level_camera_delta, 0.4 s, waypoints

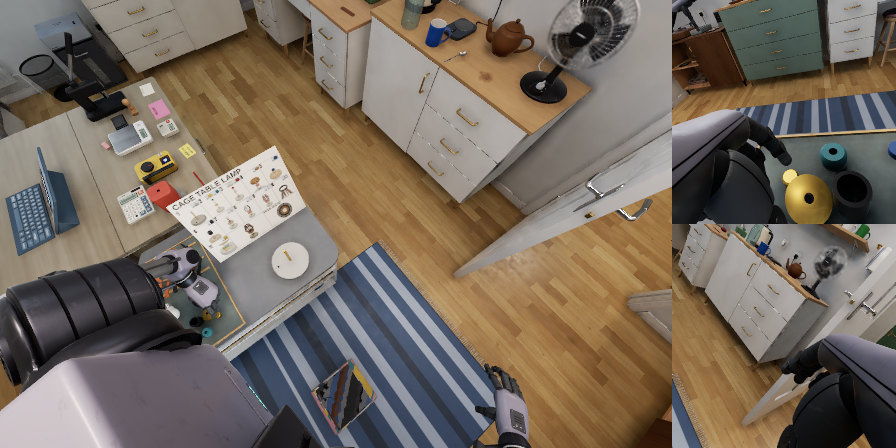R 428 850 -155, 6 97 23, 39 -23 89, 96, tips 15 -12 123, 26 106 124, 5 106 125, -16 106 122, -40 102 103. L -462 948 74, -18 94 -29, -88 -2 47, 39, tips 15 -9 124, 24 -84 126, 5 -44 74, -11 -40 66, -27 -38 59. Base. Head 44 67. Camera 1008, 0 92 39, 100 0 0

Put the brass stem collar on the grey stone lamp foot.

R500500500t500500500i500500500m500500500r500500500l500500500 L499499494506548490500t500499500i500500500m500500500r500500500l500500500 B500500500
